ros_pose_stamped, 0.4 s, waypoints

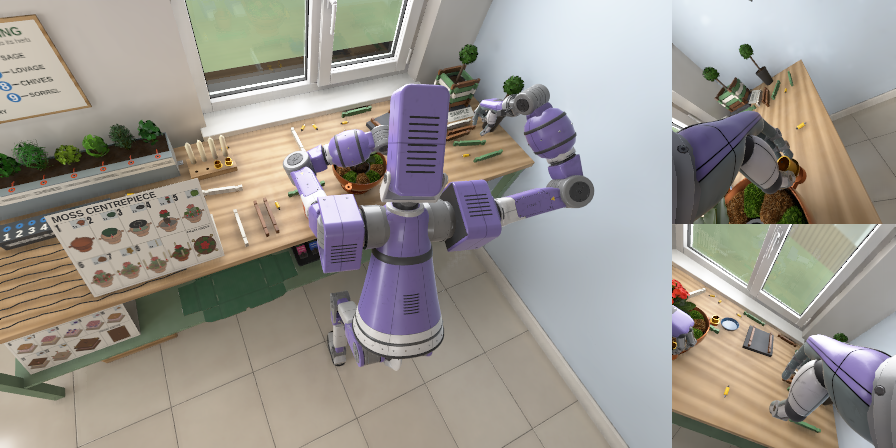R 423 -371 1156, 1 0 -100, 99 14 1, 22, tips 15 21 124, 15 73 125, 6 43 74, -10 40 66. L 434 -113 958, 0 0 -100, -50 86 0, 17, tips 14 -29 124, 24 -60 125, 6 -63 125, -10 -43 56. Base. Camera -399 343 1947, 51 -16 -84, -16 -98 9
right_pose: {position: {x: 0.4229, y: -0.3713, z: 1.1562}, orientation: {x: 0.654, y: 0.756, z: 0.001, w: 0.004}}
right_gripper: {position: 0.0223}
right_thumb: {thumb_x: 0.0150, thumb_y: 0.0208, thumb_z: 0.1243}
right_index: {index_x: 0.0149, index_y: 0.0727, index_z: 0.1252}
right_middle: {middle_x: 0.0061, middle_y: 0.0434, middle_z: 0.0739}
right_ring: {ring_x: -0.0097, ring_y: 0.0400, ring_z: 0.0656}
left_pose: {position: {x: 0.4335, y: -0.1127, z: 0.9576}, orientation: {x: 0.261, y: -0.965, z: 0.000, w: 0.001}}
left_gripper: {position: 0.0170}
left_thumb: {thumb_x: 0.0137, thumb_y: -0.0292, thumb_z: 0.1240}
left_index: {index_x: 0.0240, index_y: -0.0599, index_z: 0.1251}
left_middle: {middle_x: 0.0057, middle_y: -0.0626, middle_z: 0.1251}
left_ring: {ring_x: -0.0100, ring_y: -0.0430, ring_z: 0.0555}
base: {forward: 0.0000, left: 0.0000, turn_left: 0.000}

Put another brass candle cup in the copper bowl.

right_gripper: {position: 0.0218}
right_thumb: {thumb_x: 0.0155, thumb_y: 0.0212, thumb_z: 0.1243}
right_index: {index_x: 0.0146, index_y: 0.0724, index_z: 0.1251}
right_middle: {middle_x: 0.0060, middle_y: 0.0435, middle_z: 0.0741}
right_ring: {ring_x: -0.0097, ring_y: 0.0404, ring_z: 0.0649}
left_pose: {position: {x: 0.4327, y: -0.1127, z: 0.9554}, orientation: {x: 0.261, y: -0.965, z: 0.000, w: 0.001}}
left_gripper: {position: 0.0026}
left_thumb: {thumb_x: 0.0167, thumb_y: -0.0402, thumb_z: 0.1210}
left_index: {index_x: 0.0225, index_y: -0.0531, index_z: 0.1228}
left_middle: {middle_x: 0.0063, middle_y: -0.0583, middle_z: 0.1231}
left_ring: {ring_x: -0.0099, ring_y: -0.0428, ring_z: 0.0558}
base: {forward: 0.0002, left: 0.0000, turn_left: 0.000}
